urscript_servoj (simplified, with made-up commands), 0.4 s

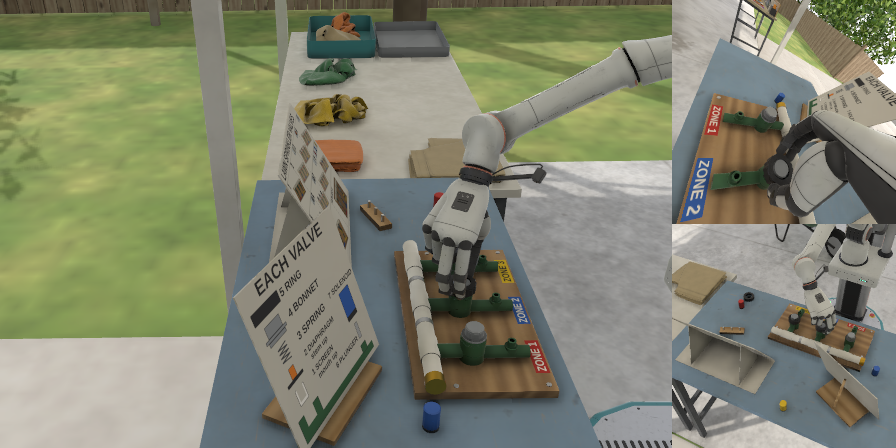R joints 9 26 96 29 61 -111, 664 43 946, 0 0 -100, 52 86 0, 52, tips 20 29 176, 34 103 178, 9 102 178, -14 61 79, -31 60 72. Torso joints 503. Base. Camera 887 1140 1723, 2 -86 -51, -100 -2 -1
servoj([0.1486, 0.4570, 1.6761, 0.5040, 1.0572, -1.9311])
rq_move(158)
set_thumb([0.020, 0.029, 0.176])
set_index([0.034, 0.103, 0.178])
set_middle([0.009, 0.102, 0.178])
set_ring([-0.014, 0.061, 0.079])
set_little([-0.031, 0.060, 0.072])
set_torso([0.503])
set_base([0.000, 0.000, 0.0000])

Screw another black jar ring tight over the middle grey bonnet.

servoj([0.1494, 0.4596, 1.6803, 0.5106, 1.0512, -1.9366])
rq_move(188)
set_thumb([0.022, 0.042, 0.174])
set_index([0.033, 0.096, 0.177])
set_middle([0.009, 0.095, 0.177])
set_base([0.000, 0.000, -0.0001])
